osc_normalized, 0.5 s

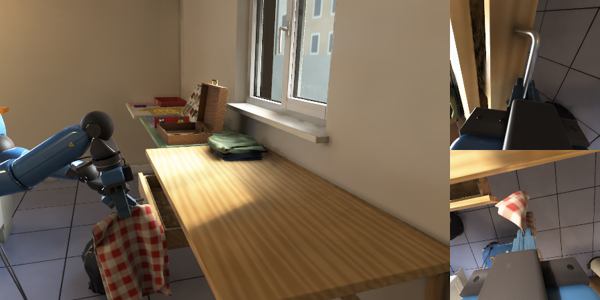R 535 -351 890, 21 -1 -98, -2 -100 1, 4. L 601 54 719, 71 0 -71, -71 0 -71, 12. Base. Camera 486 -1208 1264, 33 91 -25, 94 -34 2

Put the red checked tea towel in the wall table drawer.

[0.000, 0.000, 0.000, 0.000, 0.000, 0.000, 0.86, -0.319, 0.007, 0.000, 0.000, 0.000, 0.000, 1.00, 0.000, 0.000, 0.000]
